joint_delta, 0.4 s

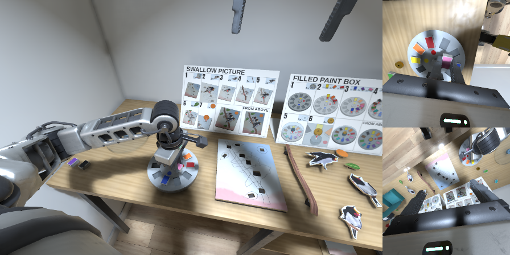R joints 147 -4 -121 60 -26 98 -129, 402 29 475, 0 0 -100, 0 100 0, 110. L joints 39 51 -50 126 -118 100 -28, 350 196 90, 6 -4 -100, -100 -2 -6, 21. Torso joints 430. Base. Head 25 42. Camera 116 35 510, 67 32 -67, 42 -91 0

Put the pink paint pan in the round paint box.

L507451446440456455372479 B500500500
